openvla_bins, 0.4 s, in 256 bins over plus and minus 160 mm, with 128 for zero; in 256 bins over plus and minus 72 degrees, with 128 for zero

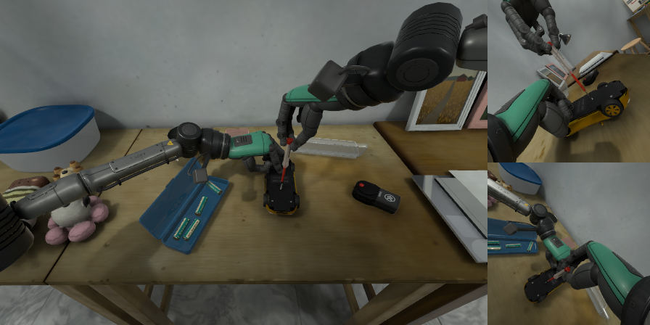R 89 -38 400, -9 69 71, -51 -65 56, 1, tips 15 39 124, 24 57 125, 6 54 125, -10 43 56, -22 41 51. L 83 18 526, 61 55 57, -79 49 37, 0, tips 21 -44 80, 17 -51 125, 6 -44 74, -10 -40 66, -22 -39 60. Base. Head 5 25. Camera 417, -2 -75 -67

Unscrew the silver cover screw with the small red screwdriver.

123 129 127 130 135 128 1 128 128 128 128 128 128 128 128 128 128 128 128 128 128 128 128 128 128 128 128 128 0 128 128 128 128 128 128 128 128 128 128 128 128 128 128 128 128 128 128 128 128
